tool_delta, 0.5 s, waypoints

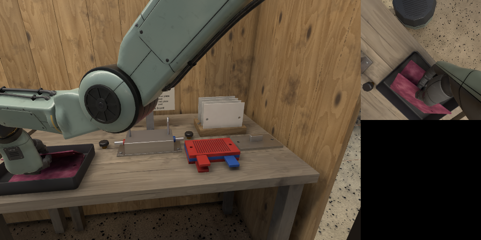R -444 342 557, -26 45 86, 15 89 -42, 0, tips 20 50 148, 28 68 150, 5 68 148, -16 67 145. Base. Camera 1261, 0 37 93, 100 0 0

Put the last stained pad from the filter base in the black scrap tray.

R500502487500500500506t500495500i501504499m500505500r500506500 B500500499
